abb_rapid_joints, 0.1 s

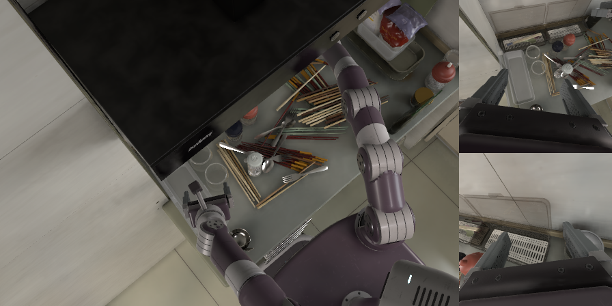R joints 28 65 20 38 72 48 81, 707 -359 160, 72 42 -55, 43 -89 -11, 94. L joints 0 -13 12 131 50 22 112, 413 122 356, 57 -29 -77, -45 -89 0, 94. Torso joints 734. Base. Camera 131 207 1579, 26 -16 -95, -63 -77 -4
T_ROB_R: MoveAbsJ [28.5,65.1,20.0,37.8,72.4,48.3,81.2], vmax, fine, tool0;
T_ROB_R: g_MoveTo 93.6;
T_ROB_L: MoveAbsJ [-0.3,-13.4,11.5,130.7,49.7,22.1,111.7], vmax, fine, tool0;
T_ROB_L: g_MoveTo 94.0;
Set_torso [734.2];
Set_base [0.0,0.0,0.0];

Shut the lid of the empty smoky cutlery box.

T_ROB_R: MoveAbsJ [27.0,72.3,15.7,33.1,71.1,48.1,83.8], vmax, fine, tool0;
T_ROB_L: MoveAbsJ [-0.3,-13.4,11.5,130.6,49.6,22.1,111.7], vmax, fine, tool0;
Set_base [0.0,-0.2,0.0];
